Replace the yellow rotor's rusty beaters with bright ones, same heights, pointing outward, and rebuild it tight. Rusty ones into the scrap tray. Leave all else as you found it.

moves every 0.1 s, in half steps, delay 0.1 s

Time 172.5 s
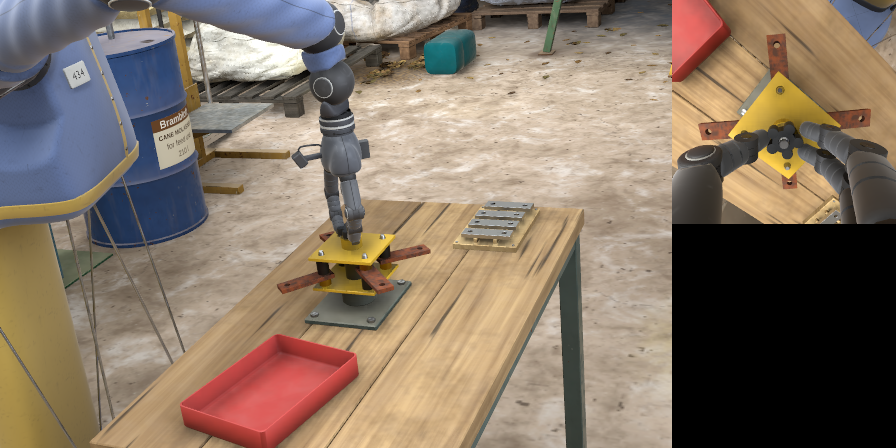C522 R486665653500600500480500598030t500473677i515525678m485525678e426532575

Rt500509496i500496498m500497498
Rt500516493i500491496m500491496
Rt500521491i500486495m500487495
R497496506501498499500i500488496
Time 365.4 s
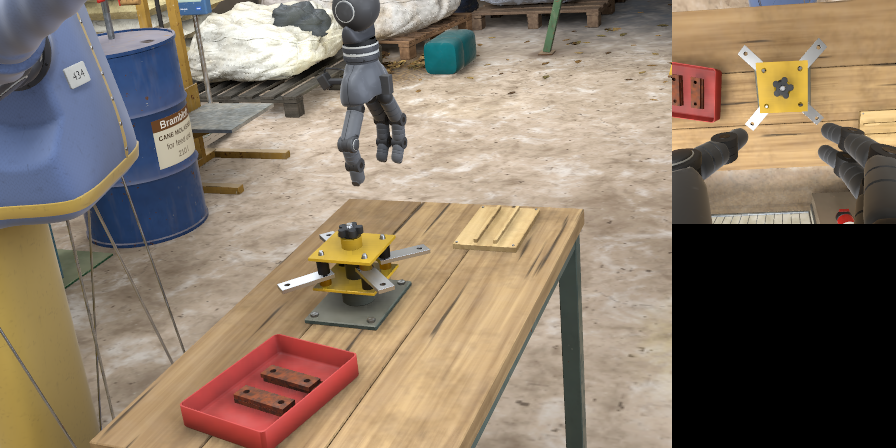C522 R499634646500600500552500585089t500444676i515555678m485555678e420519577

hold
hold
hold
hold
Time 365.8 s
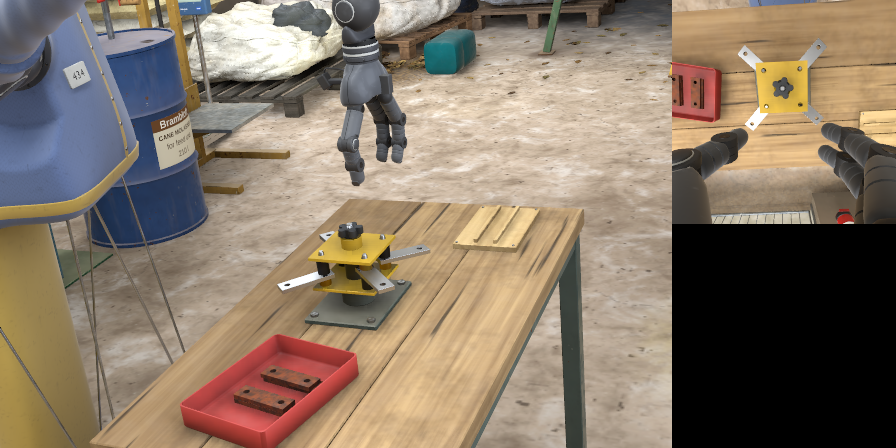C522 R499634646500600500552500585089t500444676i515555678m485555678e420519577

hold
hold
hold
hold
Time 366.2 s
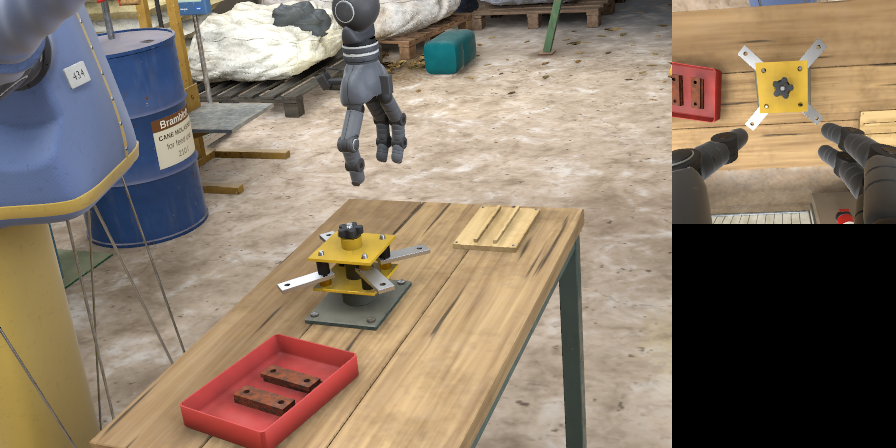C522 R499634646500600500552500585089t500444676i515555678m485555678e420519577

done
